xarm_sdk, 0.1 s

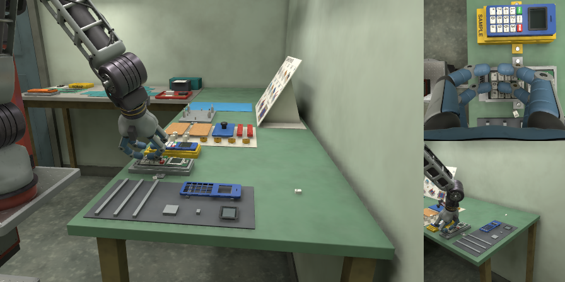R 701 84 856, 0 47 -88, 100 0 0, 10, tips 18 -13 130, 18 13 130, -18 13 130, -18 -13 131. Base. Camera 964 -663 1141, -11 95 -31, 99 12 0
arm.set_servo_cartesian([700.5, 83.8, 856.2, 180.0, -28.0, 90.0])
arm.set_gripper_position(69)
arm.move_thumb(18.4, -13.4, 130.5)
arm.move_index(18.4, 12.8, 130.1)
arm.move_middle(-18.4, 13.2, 130.3)
arm.move_ring(-18.4, -13.2, 130.6)
base.move(0.0, 0.0, 0.0)

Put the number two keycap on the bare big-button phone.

arm.set_servo_cartesian([700.9, 83.6, 860.2, 180.0, -28.0, 90.0])
arm.set_gripper_position(83)
arm.move_thumb(18.4, -13.9, 130.5)
arm.move_index(18.4, 13.8, 130.2)
arm.move_middle(-18.4, 14.1, 130.3)
arm.move_ring(-18.4, -14.0, 130.6)
base.move(0.1, 0.0, 0.0)
